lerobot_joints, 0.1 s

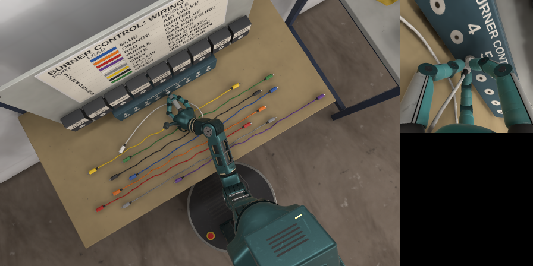R joints 12 2 104 47 -72 22, 588 10 42, 95 5 -30, 19 -86 48, 8, tips 0 -12 151, 12 7 152, -10 6 151. Torso joints 631. Base. Camera 269 62 1281, 11 -6 -99, -51 -86 0
{"j1.pos": 11.5, "j2.pos": 2.0, "j3.pos": 104.3, "j4.pos": 47.0, "j5.pos": -72.2, "j6.pos": 21.9, "grip.pos": 6, "thumb_x.pos": 0.0, "thumb_y.pos": -12.0, "thumb_z.pos": 150.6, "index_x.pos": 12.0, "index_y.pos": 6.9, "index_z.pos": 151.8, "middle_x.pos": -10.2, "middle_y.pos": 5.9, "middle_z.pos": 151.1, "t1.pos": 631.0, "forward.pos": 0.0, "left.pos": 0.0, "turn_left.pos": 0.0}

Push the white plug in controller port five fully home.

{"j1.pos": 11.6, "j2.pos": 1.6, "j3.pos": 104.7, "j4.pos": 46.9, "j5.pos": -72.5, "j6.pos": 22.1, "grip.pos": 0, "thumb_x.pos": 0.0, "thumb_y.pos": -12.1, "thumb_z.pos": 149.6, "index_x.pos": 11.0, "index_y.pos": 6.9, "index_z.pos": 151.7, "middle_x.pos": -9.2, "middle_y.pos": 5.9, "middle_z.pos": 151.2, "t1.pos": 630.9, "forward.pos": -0.2, "left.pos": 0.0, "turn_left.pos": 0.0}
